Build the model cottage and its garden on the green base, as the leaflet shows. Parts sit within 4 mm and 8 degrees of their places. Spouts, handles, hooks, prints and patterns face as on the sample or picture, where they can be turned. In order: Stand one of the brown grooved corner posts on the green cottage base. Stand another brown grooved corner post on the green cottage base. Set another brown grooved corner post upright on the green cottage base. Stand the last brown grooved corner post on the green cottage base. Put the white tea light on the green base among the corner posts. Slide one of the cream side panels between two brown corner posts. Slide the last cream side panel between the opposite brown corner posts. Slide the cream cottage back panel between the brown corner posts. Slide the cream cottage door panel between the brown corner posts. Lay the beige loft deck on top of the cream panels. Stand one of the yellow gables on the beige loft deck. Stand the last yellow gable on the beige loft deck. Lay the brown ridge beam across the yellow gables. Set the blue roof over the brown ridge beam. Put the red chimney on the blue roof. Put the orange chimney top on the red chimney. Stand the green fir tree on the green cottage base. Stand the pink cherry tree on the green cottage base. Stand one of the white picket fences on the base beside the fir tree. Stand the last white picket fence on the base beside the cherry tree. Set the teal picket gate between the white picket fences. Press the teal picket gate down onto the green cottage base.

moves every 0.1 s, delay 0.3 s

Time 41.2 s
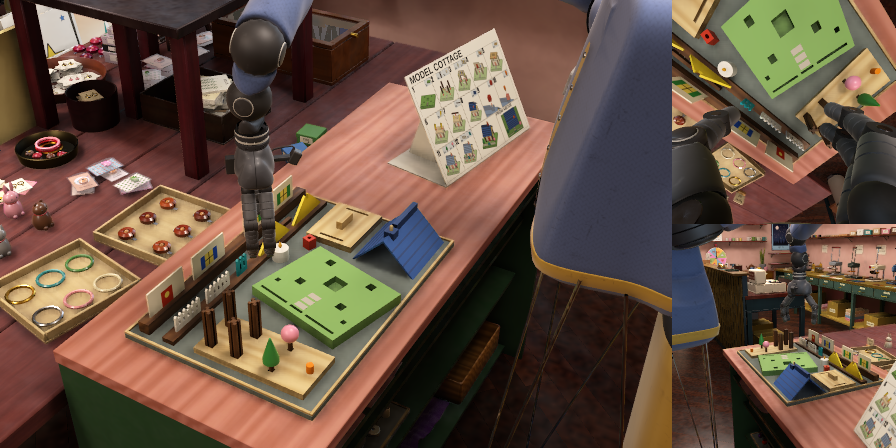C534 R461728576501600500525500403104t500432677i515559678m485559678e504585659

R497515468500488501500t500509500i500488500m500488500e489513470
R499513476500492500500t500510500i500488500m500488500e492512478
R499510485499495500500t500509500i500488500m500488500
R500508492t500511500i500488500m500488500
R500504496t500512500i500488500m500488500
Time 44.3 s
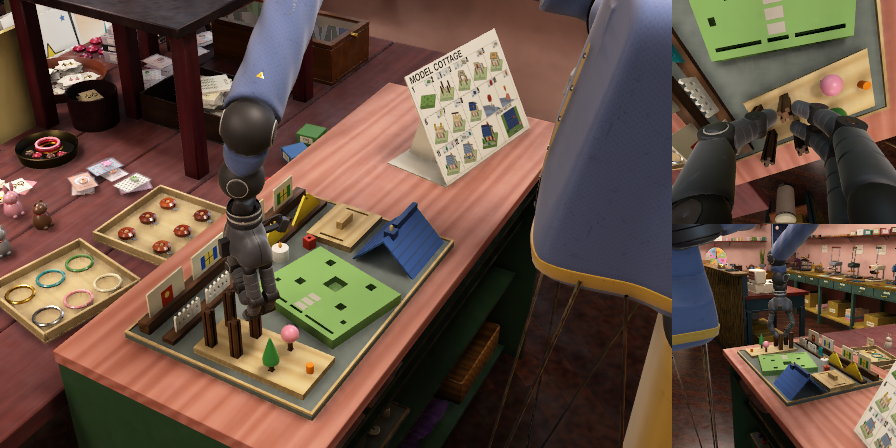C534 R459747554499600500554500416012t500482677i515517679m485517678e495598637

Rm500495500
Rm500494500
Rt500505498i500497499m500497499
Rt500514494i500489496m500491495
Rt500522490i500482493m500486492
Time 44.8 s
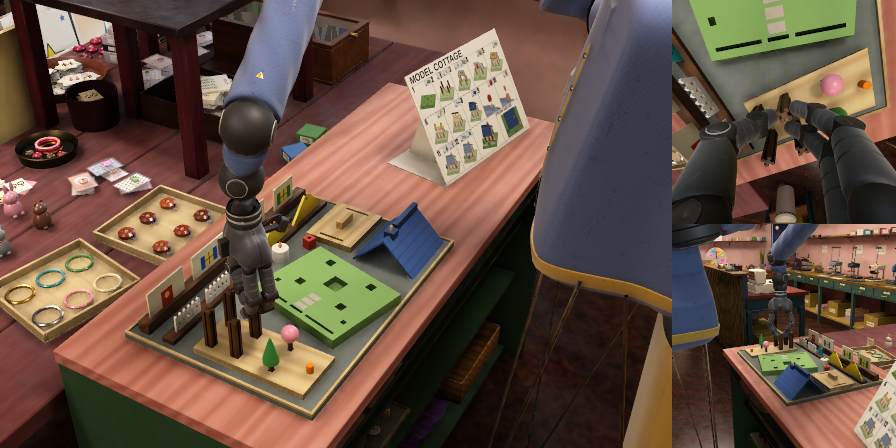C534 R459747554499600500554500416010t500481677i515516678m485510678e495598637

R501495499t500523489i500479491m500485492
R501489499i500477490m500490495e502491500
R505482502
R512478506500501500500i500475489m500495498
R522481512500503499500t500519491
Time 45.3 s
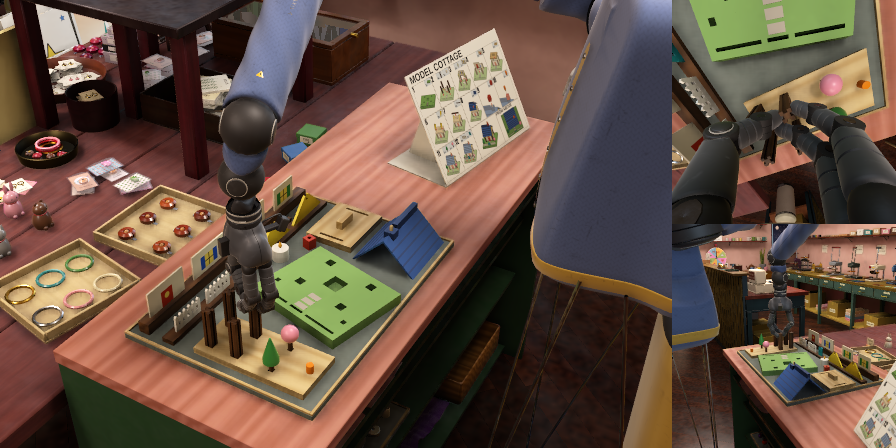C534 R459746554499600500554500416000t500487675i515517678m485497672e495596637

R532489518499504498500
R539495524499505498500e509496533
R543499527499506499500e510499534
R546500527499507498500e511501536
R547500527499507497500e512503537
